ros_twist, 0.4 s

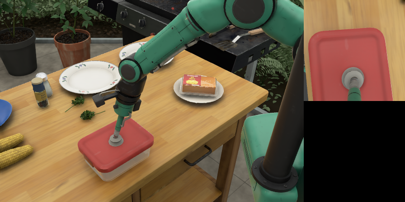R 176 560 62, -4 27 -96, 73 67 16, 40. Camera -497 395 733, 80 6 -60, 7 -100 0

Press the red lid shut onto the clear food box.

twist: {linear: {x: 0.000, y: -0.008, z: 0.025}, angular: {x: 0.00, y: 0.00, z: 0.00}}
gripper: {position: 0.040}
